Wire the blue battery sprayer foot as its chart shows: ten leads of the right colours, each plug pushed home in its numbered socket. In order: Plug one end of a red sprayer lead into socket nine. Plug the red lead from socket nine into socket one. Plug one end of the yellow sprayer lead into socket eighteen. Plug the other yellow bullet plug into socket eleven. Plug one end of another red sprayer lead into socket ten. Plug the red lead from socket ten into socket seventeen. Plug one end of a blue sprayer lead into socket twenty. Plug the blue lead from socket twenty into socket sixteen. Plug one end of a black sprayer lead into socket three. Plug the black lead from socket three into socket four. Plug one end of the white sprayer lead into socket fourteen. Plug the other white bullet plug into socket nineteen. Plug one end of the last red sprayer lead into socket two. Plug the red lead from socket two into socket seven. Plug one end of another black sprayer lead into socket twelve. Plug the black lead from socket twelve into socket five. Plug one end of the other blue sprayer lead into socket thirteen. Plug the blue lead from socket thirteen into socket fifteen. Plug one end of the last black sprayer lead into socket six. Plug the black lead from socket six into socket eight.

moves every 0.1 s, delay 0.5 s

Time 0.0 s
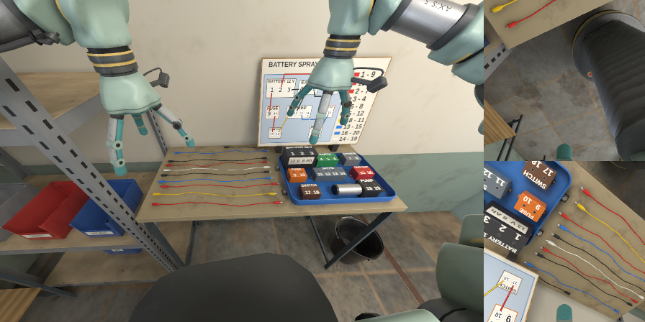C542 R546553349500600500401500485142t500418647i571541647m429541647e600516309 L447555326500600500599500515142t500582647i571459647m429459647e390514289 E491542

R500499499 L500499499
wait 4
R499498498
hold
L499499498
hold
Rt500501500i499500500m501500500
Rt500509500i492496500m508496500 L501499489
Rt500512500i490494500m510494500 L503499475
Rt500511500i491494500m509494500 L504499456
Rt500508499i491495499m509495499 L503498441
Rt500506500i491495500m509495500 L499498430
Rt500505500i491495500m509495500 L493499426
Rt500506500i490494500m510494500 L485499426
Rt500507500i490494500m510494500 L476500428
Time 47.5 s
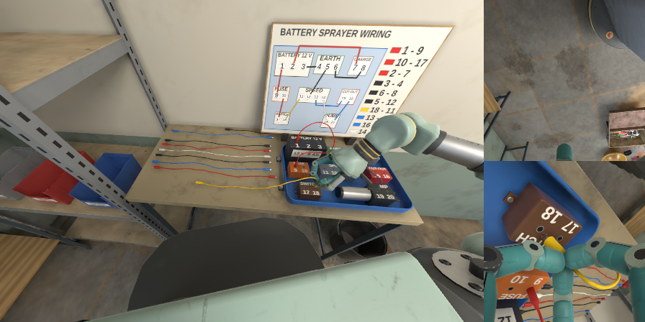C551 R558613323447584492417447485001t500492631i509503633m492503633e637559276 L395552265500600500598500518142t500582647i571459647m429459647e355530220 E490550

R502502500m507497495
R503501500t500503499i492497495m508497495
R504501500i492496494m509496494
R505501500i491496494
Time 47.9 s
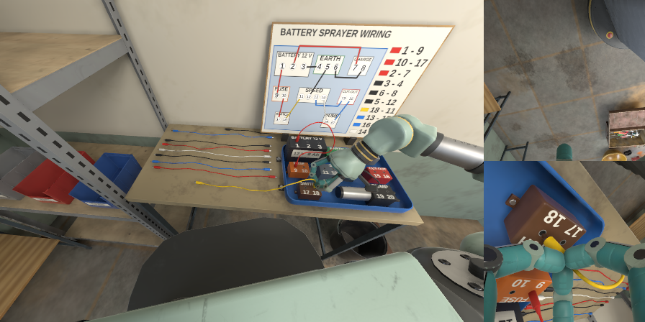C551 R558615323449586493416448485001t500492631i508503633m492503633e637559276 L395552265500600500598500518142t500582647i571459647m429459647e355530221 E490550

R505501500t500503498
R505501500m509495493
R505502499
R505502499500500499500
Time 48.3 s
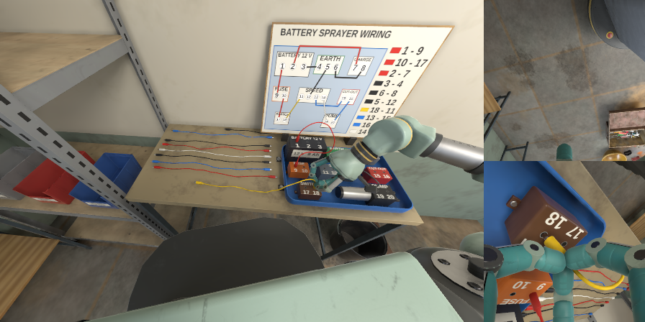C551 R558616323449586493416448485001t500493631i508504633m492504633e637559276 L395553265500600500598500518142t500582647i571459647m429459647e355530221 E490550

R504502499500500496500
R503502499501500491500
R501502499502500487500
R500501499502500484500
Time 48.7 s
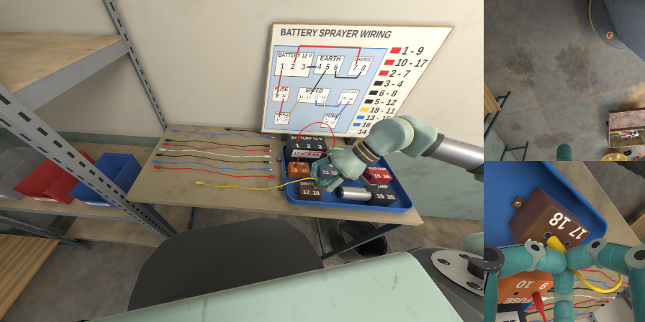C551 R559616323449586493416448485001t500493631i508504633m492504633e637559276 L395553265500600500598500518142t500582647i571459647m429459647e355530221 E490550

R500502499502500482500
R500502499502500480500
R500502499503500478500
R500502498503500477500
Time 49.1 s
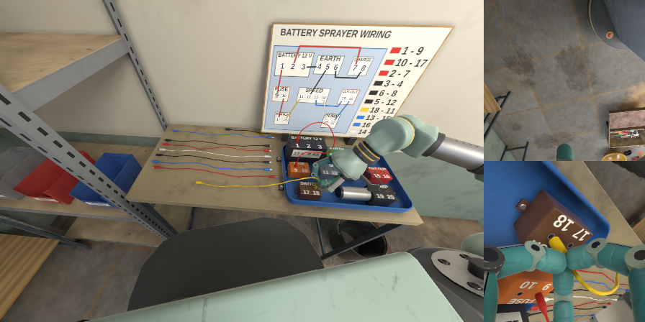C551 R560616323451587494414451485001t500493631i508504633m492504633e637559276 L395553265500600500598500518142t500582647i571459647m429459647e355530221 E490550

R500502498503500476500
R499502498503500477500
R500502499502500483500
hold
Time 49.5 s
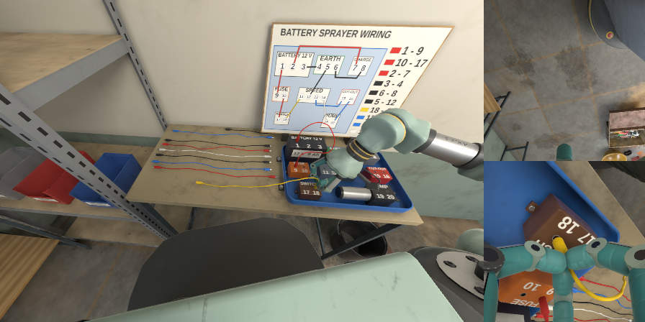C551 R560616323467594496407467484001t500493631i508504633m491504633e634562282 L395553265500600500598500518142t500582647i571459647m429459647e355530221 E490550

hold
hold
R502502499500500499500
hold
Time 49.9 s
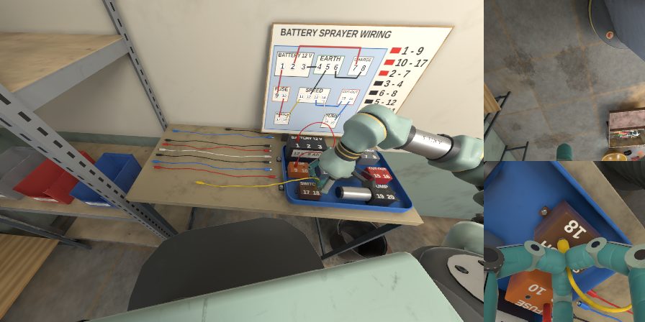C551 R561616323491600499402491483001t500493631i509504633m491503633e629565293 L395553265500600500598500518142t500582647i571459647m429459647e355530221 E490550

hold
hold
R503502498t500507496i487493490m514494490
R503503497t500511492i482491484m519491484
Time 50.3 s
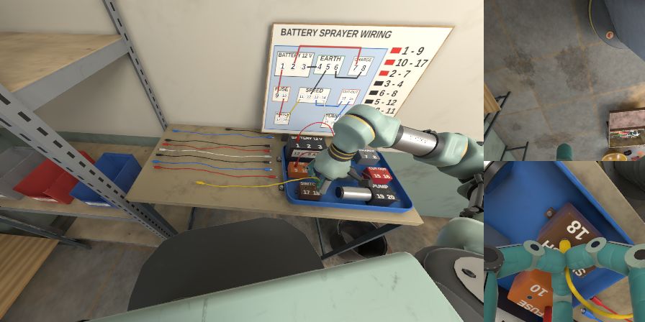C551 R561616323499600500402499483002t500493631i509504633m491503633e626566297 L395553265500600500598500518142t500582647i571459647m429459647e355530221 E490550

R504505497
R504506497i481490484m520491484
R504508498
R504509498
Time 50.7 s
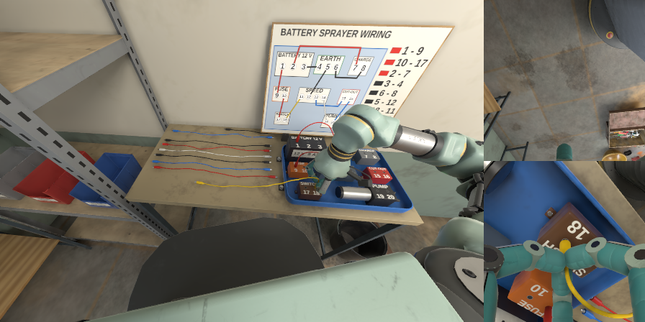C551 R561616323500600500402500483002t500493631i509504633m491503633e626566297 L395553265500600500598500518142t500582647i571459647m429459647e355530221 E490550

R504510498
R503509499
R503508498
hold
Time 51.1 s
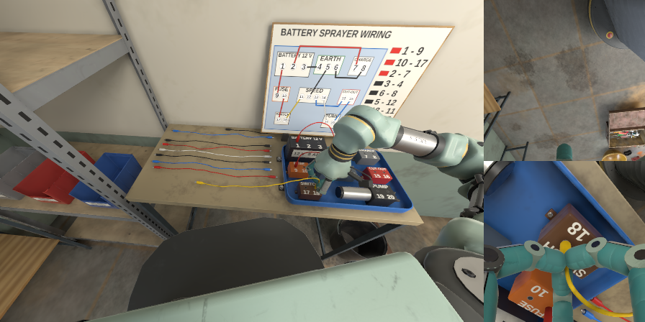C551 R561616323500600501402500483002t500493631i509504633m491503633e626565297 L395553265500600500598500518142t500582647i571459647m429459647e355530221 E490550

hold
hold
R502503499t500509493i483491486m517492486
R500499499t500501497i492497493m508497493
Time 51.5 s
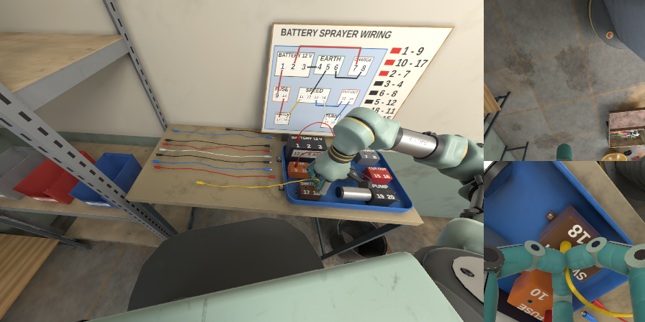C551 R561617323500600501402500482002t500493631i509504633m491503633e627566297 L395553265500600500598500518142t500582647i571459647m429459647e355531221 E490550

R500498500t500492500i504503498m497504498
R500497500t500488502i508506500m493506500
R500495499t500488503i509507501m491508501
R501492499t500494502m493505502
R504481499i502502500m497502500
R509468501m499500500
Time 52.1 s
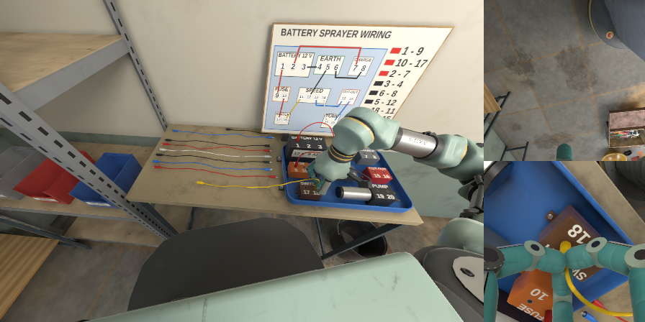C551 R561617323500600500402500483002t500493631i509504633m491503633e626566297 L395553265500600500598500518142t500582647i571459647m429459647e355530221 E490550

R516453502i499499500m500499500
R517445503500498501500
R500449503501486503500
R478459504502471505500
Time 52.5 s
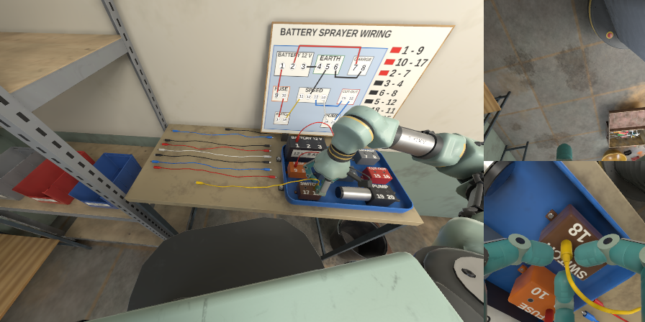C551 R561617323500600500402500483022t500481633i516510633m484510632e625566297 L395552264500600500598500518142t500582647i571459647m429459647e355530220 E490550

R455475505503458507500
R444488506504451508500
R438499505506449509500
R438506504507449509500
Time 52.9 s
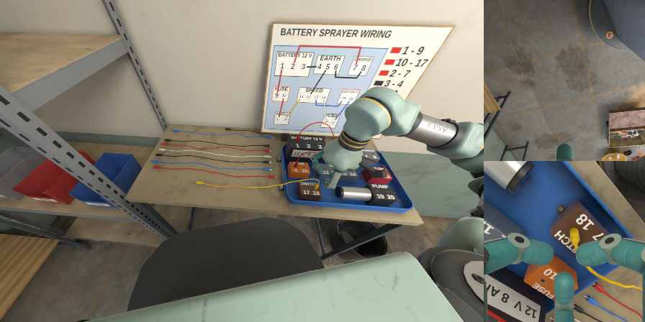C551 R564605324500600500402500482023t500481633i516510633m483509632e627560296 L395552265500600500598500518142t500582647i571459647m429459647e355530220 E490550

R438511504509449510500
R439514504510449509500
R439516505511449509500
R439516505513450509500
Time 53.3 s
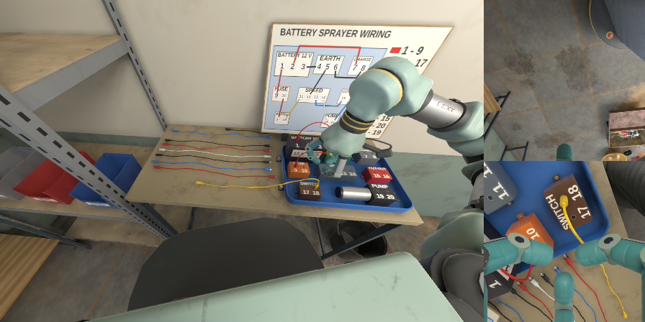C551 R555595326493600501414495449022t500481633i516509633m483509632e622557304 L395552265500600500598500518142t500582647i571459647m429459647e355530221 E490550

R439516505514450509500
R440517505516451509500
R440517504517451509500
R440517504519451508500
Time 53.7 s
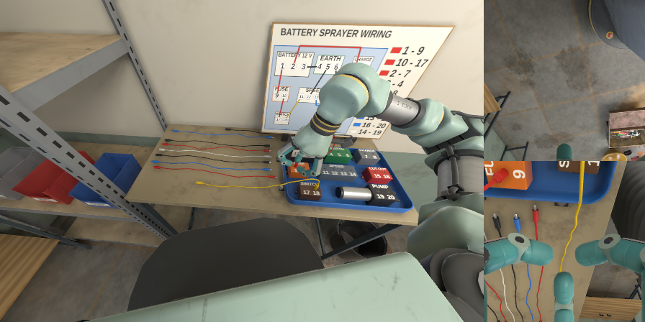C551 R537597327484599503449494414022t500481633i516509633m483509632e611560314 L395552264500600500598500518142t500582647i571459647m429459647e355530220 E490550

R440517505520452508500
R440517505522452508500
R440517505523453508500
R440517505524454508500
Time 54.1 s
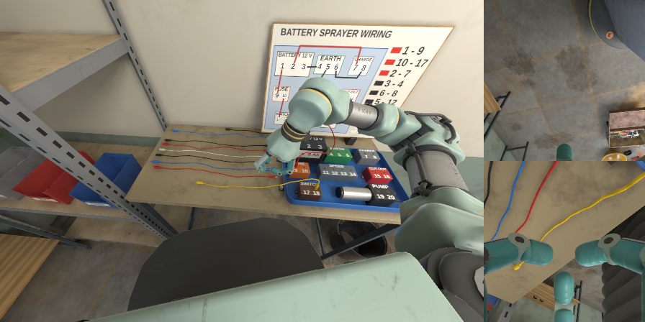C551 R515603329472596504509507401022t500481633i516509633m483509632e599565323 L395553264500600500598500518142t500582647i571459647m429459647e355530220 E490550

R441517504525455507500
R443518504525458507500
R451519504520468505500
R462518503513480504500
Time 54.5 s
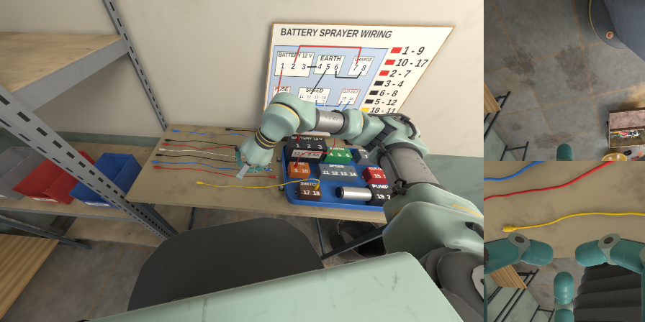C551 R496609331461592505556528422022t500481633i516509633m483509632e587569329 L395553264500600500598500518142t500582647i571459647m429459647e355530220 E490550

R477513502
hold
R497502499501499500500
hold
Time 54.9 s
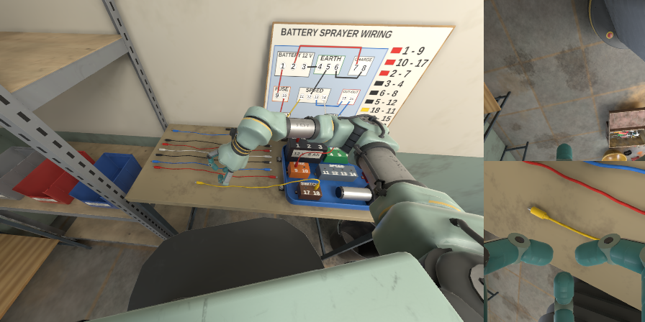C551 R476614333451587507582548467022t500481633i516509633m483509632e574573332 L395553264500600500598500518142t500582647i571459647m429459647e355530220 E490550

hold
hold
hold
hold
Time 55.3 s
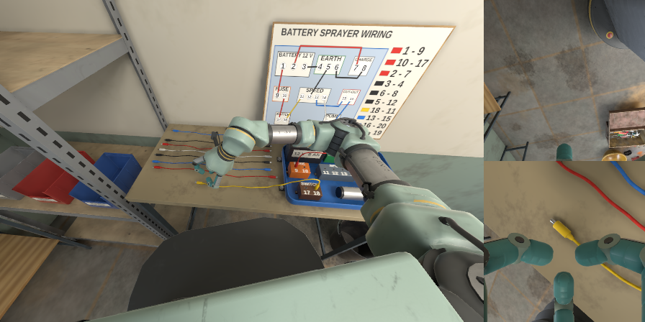C551 R466619334448585507584553488022t500481633i516509633m483509632e567576333 L395553264500600500598500518142t500582647i571459647m429459647e356530220 E490550

R503498500
hold
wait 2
R501499499
hold
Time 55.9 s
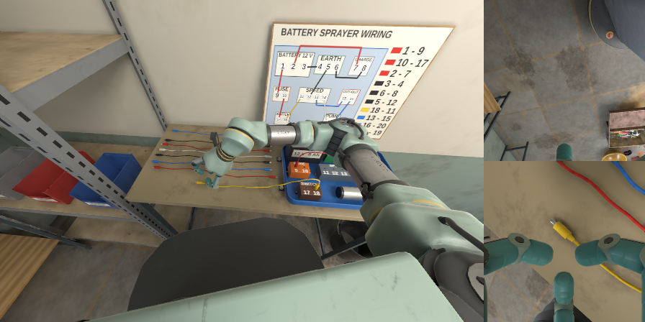C551 R466620334448585507584553488022t500481633i516509633m483509632e567576333 L395553264500600500598500518142t500582647i571459647m429459647e356530220 E490550

hold
R493509498500501501500
R485519498500502501500
R481525498
R482524499500502500500
R488520499
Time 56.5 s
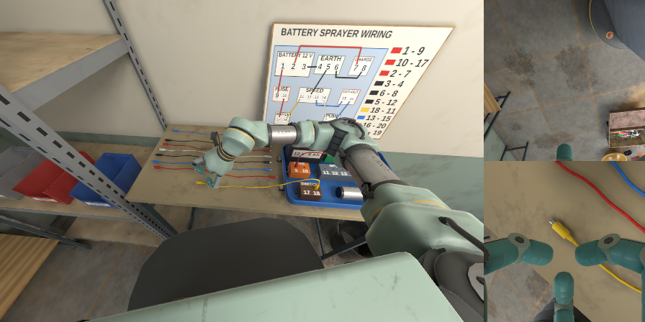C551 R466619334448585507584553488022t500481633i516509633m483509632e567576333 L395553264500600500598500518142t500582647i571459647m429459647e356530220 E490550

R493516499
R497514499500501500500
R499512499
R500508499
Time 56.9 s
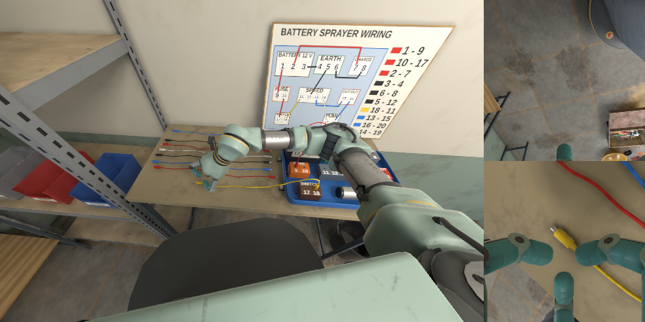C551 R462625334447585508584553487022t500481633i516509633m483509632e564579333 L395553264500600500598500518142t500582647i571459647m429459647e355530220 E490550

hold
R501501499
R501500499t500504499i497498500m504498500
Rt500505499i496498500
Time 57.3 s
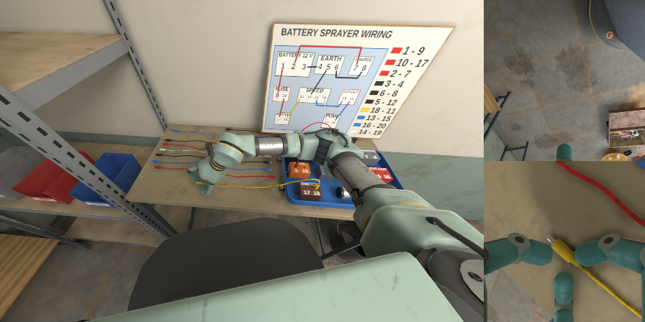C551 R459631334448585508584553486022t500481633i516509633m483509632e560583332 L395553264500600500598500518142t500582647i571459647m429459647e356530220 E490550

Rt500505500i496498500m504498500
Rt500504500i496498500m504498500
Rt500504500i496498500m504498500
Rt500499500i496498500m504498500
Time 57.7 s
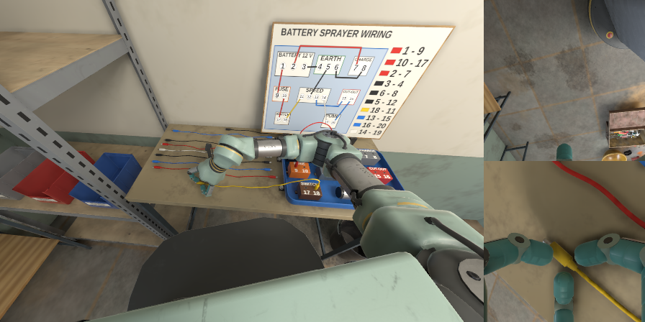C551 R459632334448585509584553486022t500481633i516509632m483509632e560584332 L395553264500600500598500518142t500582647i571459647m429459647e356530220 E490550

Ri496498500m504498500
Rt500501500i498500499m502500499
Rt500504499i496498497m504498497
Rt500505498i496498496m504498496
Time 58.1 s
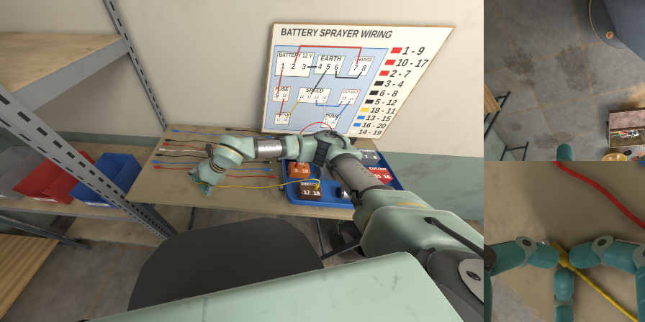C551 R459632334448585509584553486011t500486633i512506632m488506632e560585332 L395553264500600500598500518142t500582647i571459647m429459647e356530220 E490550

Ri495497496m505497496
hold
Rm505498497
Rt500501500i495498497
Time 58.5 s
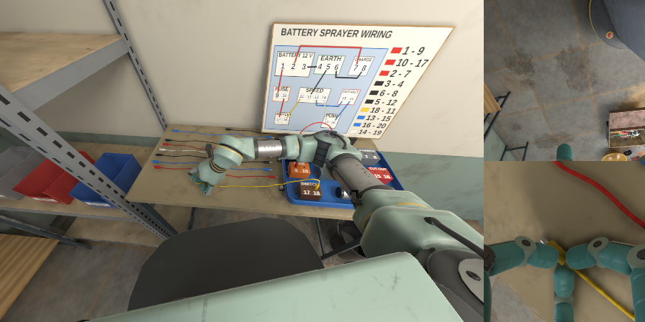C551 R459632334448585509584553486008t500486633i510505633m490505633e560585332 L395553264500600500598500518142t500582647i571459647m429459647e356530220 E490550

hold
hold
R501494499t500501500i493498495m507498495
R501489499
R502481499
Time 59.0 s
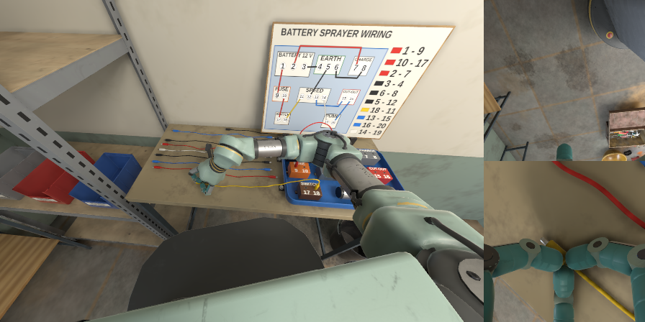C551 R459632334448585509584553485005t500490631i509505632m490505632e560585332 L395553264500600500598500518142t500582647i571459647m429459647e355530220 E490550

R504476499
R505472499t500503499i494497496m506497496
R506472499
R504479498
R503487499
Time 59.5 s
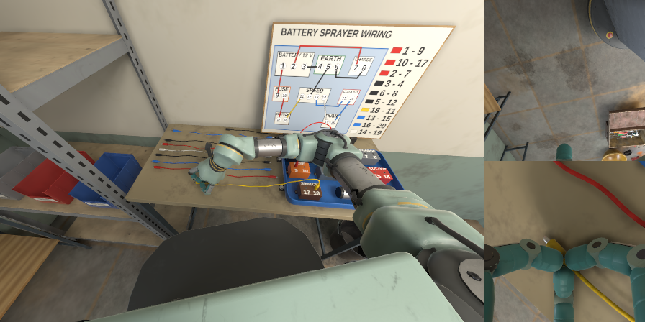C551 R459631334448585509584553485004t500490631i509504632m491505632e560584332 L395553264500600500598500518142t500582647i571459647m429459647e356530220 E490550

Rt500503499
hold
hold
R509485500500500498500
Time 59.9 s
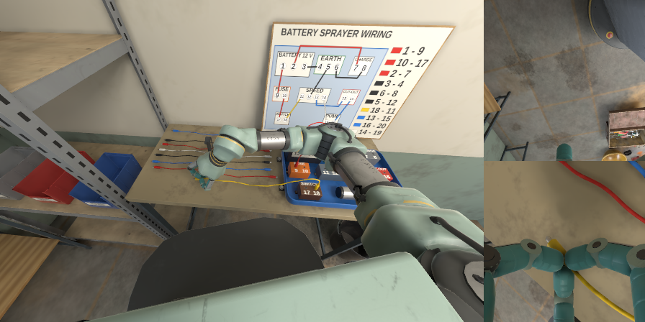C551 R460623334448585509584553486004t500490631i509504632m491505632e561579333 L395553264500600500598500518142t500582647i571459647m429459647e356530220 E490550

R518470501499501496500
R530452502498501493500
R540441502497502490500
R550434502496502488500
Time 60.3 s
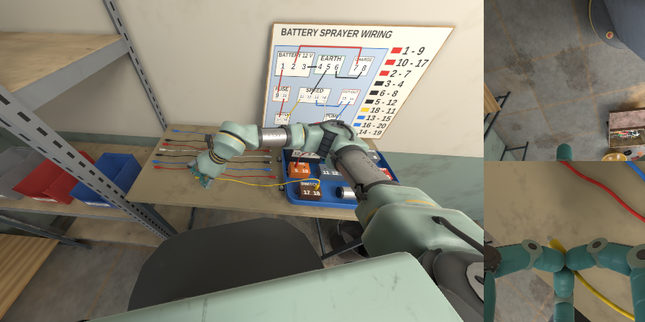C551 R461621334448585509584553485003t500491631i509504632m491505632e561577334 L395553264500600500598500518142t500582647i571459647m429459647e356530220 E490550

R557432502496502487500
R562433501496502487500
R566435501496501487500
R569438501496502487500
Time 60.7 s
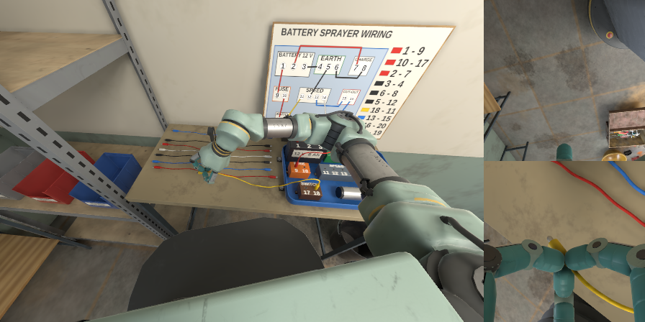C551 R466613334452587508586549484003t500491631i509505632m491505632e563571335 L395553264500600500598500518142t500582647i571459647m429459647e356530220 E490550

R572442502496502487500
R574445502496502487500
R576449502496502487500
R579452502496502487500
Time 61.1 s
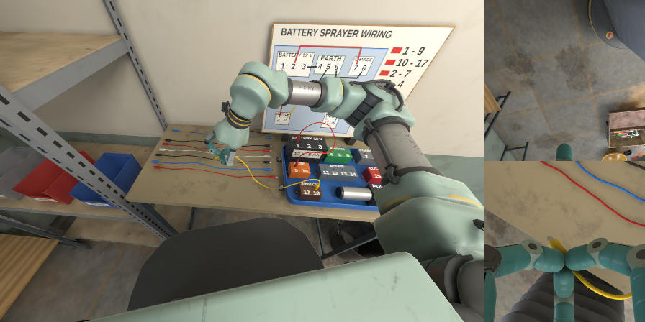C551 R484592335464593506591536480003t500491631i509505632m491505632e572552335 L395553264500600500598500518142t500582647i571459647m429459647e356530220 E490550

R581455502496502487500
R583459502496502486500
R584463502497502486500
R586468502497502486500
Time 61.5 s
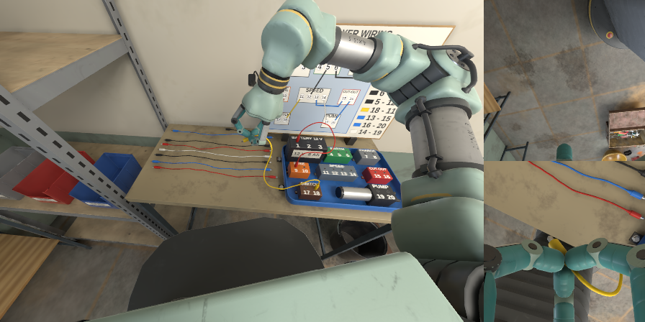C551 R506574336477597503595523478003t500491631i509505632m491505632e586536329 L395553264500600500598500518142t500582647i571459647m429459647e355530220 E490550

R587473503497502486500
R589480503497503486500
R590488504497503486500
R590502504497503486500
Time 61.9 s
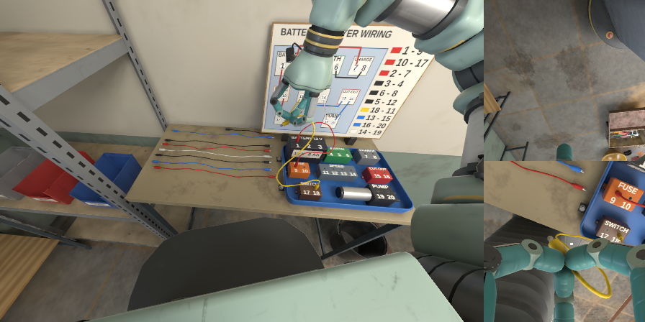C551 R531561337491600499596509475003t500491631i509505632m491505632e599524318 L395553264500600500598500518142t500582647i571459647m429459647e355531220 E490550

R586517505497502486500
R573539506498502486500
R556558507498502486500
R531575508498502486500
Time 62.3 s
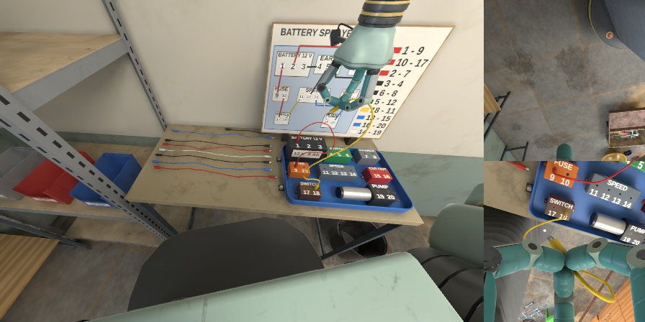C551 R558553338505600496596494472003t500491631i509505632m491505632e610515305 L395553264500600500598500518142t500582647i571459647m429459647e355531220 E490550

R509584507498502486500
R488586506498502486500
R475584505499502486500
R467578503499501489500
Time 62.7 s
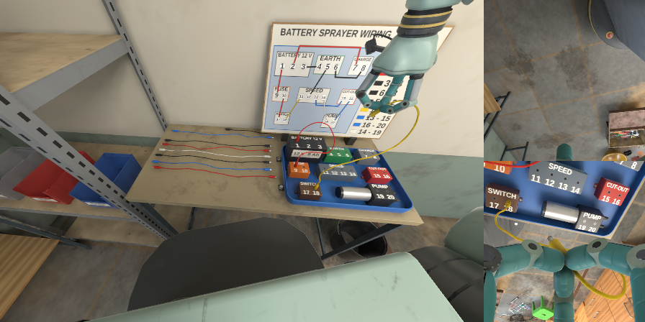C551 R583559340518598493593481470003t500491631i509505632m491505632e619515294 L395552265500600500598500518142t500582647i571459647m429459647e355531221 E490550

R467570502499501492500
R474558500
R484546500500500498500
R493529499
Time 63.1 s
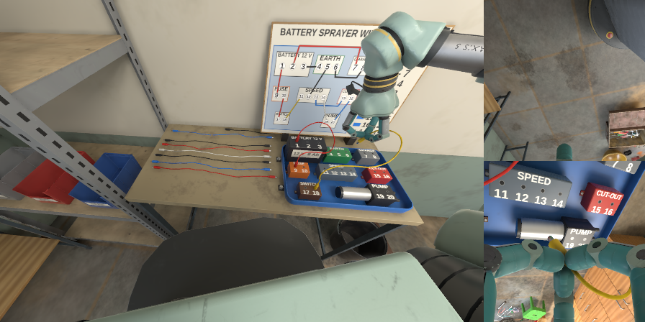C551 R587584342533594490589466469003t500491631i509505632m491505632e620526299 L395552265500600500598500518142t500582647i571459647m429459647e355530220 E490550

hold
hold
hold
hold
